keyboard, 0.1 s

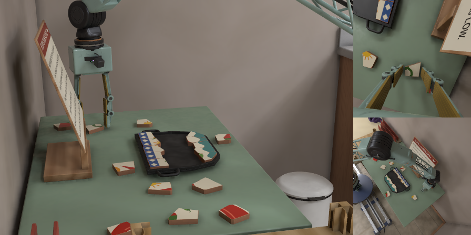R -269 509 1575, 0 100 0, -93 0 -38, 68. Base. Camera 539, 0 30 95, 100 1 0

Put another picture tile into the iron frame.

> x17
